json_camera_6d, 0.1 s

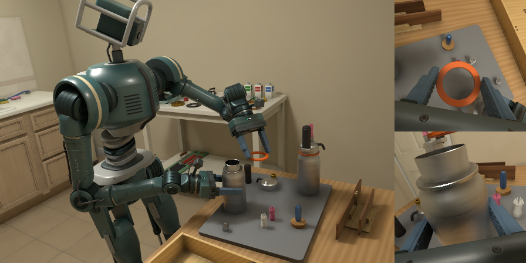R 127 176 1092, 100 5 8, 6 32 -95, 75. L 191 65 1050, 32 91 -27, -90 20 -39, 64. Base. Camera 631, -9 -94 -32
{"right": {"position": [0.127, 0.176, 1.092], "rotation": [0.073, -0.947, -0.313, 0.060, 0.318, -0.946], "gripper": 0.075}, "left": {"position": [0.191, 0.065, 1.050], "rotation": [0.302, -0.361, -0.882, -0.900, 0.198, -0.389], "gripper": 0.064}, "base": [0.000, 0.000, 0.000]}

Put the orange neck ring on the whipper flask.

{"right": {"position": [0.127, 0.177, 1.092], "rotation": [0.072, -0.947, -0.313, 0.061, 0.317, -0.946], "gripper": 0.066}, "left": {"position": [0.142, 0.060, 1.050], "rotation": [0.219, -0.351, -0.910, -0.943, 0.164, -0.290], "gripper": 0.054}, "base": [0.000, 0.000, 0.000]}
